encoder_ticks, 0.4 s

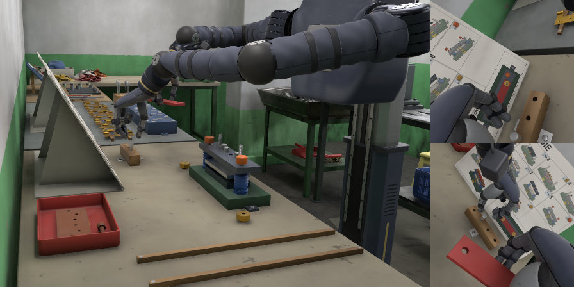R joints 106 105 -109 129 80 -52 8, 391 -387 152, 0 0 -100, 95 32 0, 30, tips 17 23 124, 23 68 125, 6 67 126, -10 43 56, -22 42 51. L joints 75 -19 -89 55 53 -55 37, 533 -280 82, 2 1 -100, -70 71 -1, 27, tips 15 -26 124, 24 -67 125, 6 -67 125, -10 -40 66, -21 -39 60. Torso joints 727. Base. Camera 917 945 352, -46 -86 -23, -89 46 3
3250,3241,803,3520,2953,1452,2138,30,17,23,124,23,68,125,6,67,126,-10,43,56,-22,42,51,2902,1827,1033,2670,2648,1419,2464,27,15,-26,124,24,-67,125,6,-67,125,-10,-40,66,-21,-39,60,727,0,0,2048

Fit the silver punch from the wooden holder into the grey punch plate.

3250,3241,805,3519,2955,1451,2137,15,18,56,112,21,52,120,6,52,119,-10,43,56,-22,42,51,2874,1821,1021,2649,2629,1444,2463,27,15,-26,124,23,-67,125,6,-67,125,-10,-40,66,-22,-39,59,728,0,0,2048
